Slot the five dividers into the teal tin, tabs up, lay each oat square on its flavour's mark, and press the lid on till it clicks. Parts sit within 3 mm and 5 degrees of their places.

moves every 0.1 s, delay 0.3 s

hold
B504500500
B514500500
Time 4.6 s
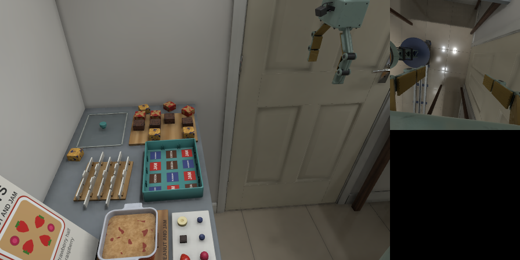C536 R611600469500600500491500600176e619431387

B522500500
B520500500
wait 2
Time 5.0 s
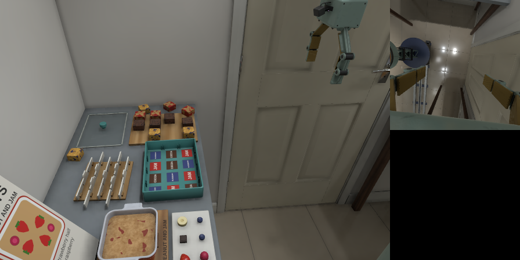C536 R608600469499600500491500600176e617431387

hold
hold
hold
R491501497500500500460
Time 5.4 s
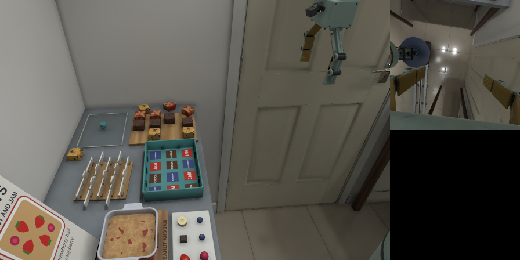C536 R604600469500600500491500600176e611431386

R480503493500499500460
R464506488500496500460
R453508485500493500460
R446508483500490500460
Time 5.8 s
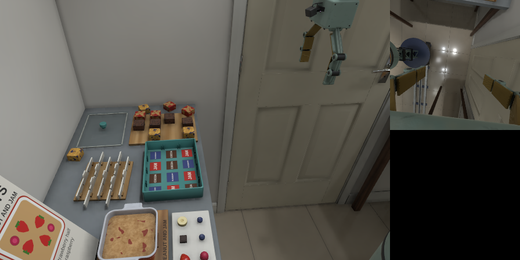C536 R602600468500600500491500600173e611431386

R445508482500488500460
R445509481500486501460
R445509482499485502460
R444509482499485502460
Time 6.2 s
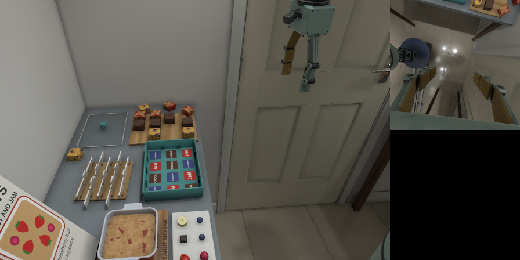C536 R582603462501600500480500598117e602431385

R444509482499486502460
R444509481499486502460
R445508482499486502464
R445509482500486503500
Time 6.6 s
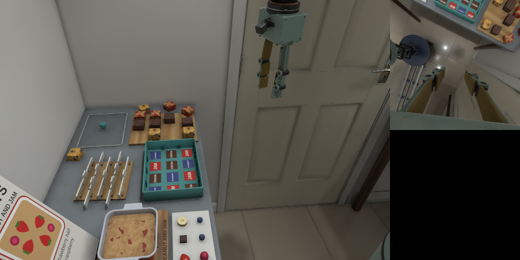C536 R559607454502600500460501592059e589432383

R445509482500486503500
R445509482499485502500
R444508482499485502500
R443509482499486502500
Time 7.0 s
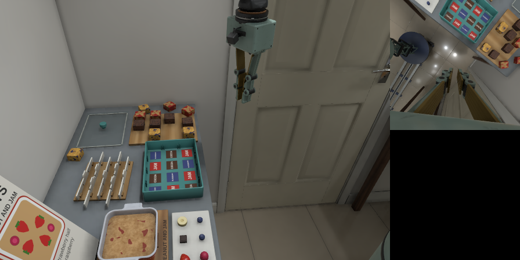C536 R536611447502600501443501582016e575435381

R444509482499486503500
R444509482499486503500
R445509482499486502500
R445509482500486502500
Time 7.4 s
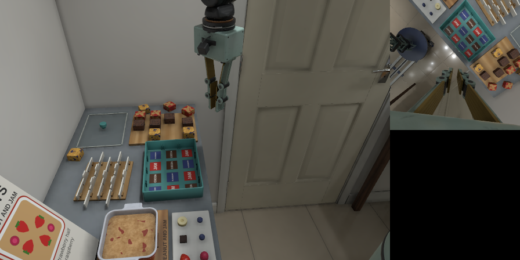C536 R513614439502600501427501569016e562439379

R444509483500485502500
R444509482499485503500
R444509481499486503500
R444509482500486502500
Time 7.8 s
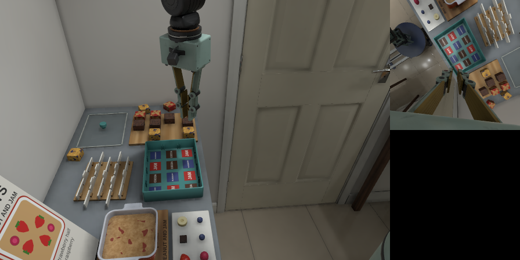C536 R491618432502600500415502552016e547445377

R445509482500486502500
R444509483500486502500
R445510483499486502500
R444509482499486502500
